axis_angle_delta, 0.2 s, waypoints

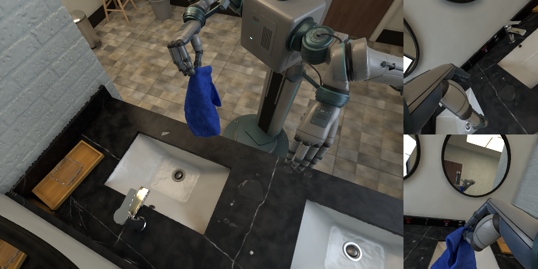R 520 125 1214, 25 59 -77, 91 13 40, 0, tips 17 32 120, 21 48 119, 4 45 122, -12 48 119, -28 50 106. L 407 439 1124, 0 0 -100, -90 -44 0, 93, tips 15 10 122, 21 -103 119, 4 -105 123, -13 -106 119, -28 -102 98. Camera 719 540 1643, -22 -46 -86, -83 56 -9

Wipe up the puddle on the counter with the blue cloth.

right position: -1.7 2.1 0.6; rotation: 0.61 -0.28 0.74 2.7; thumb: 0.3 3.0 -1.4; index: -0.2 -1.7 -1.0; middle: 0.2 -0.9 -0.5; ring: 0.0 0.0 0.0
left position: 0.0 0.0 0.0
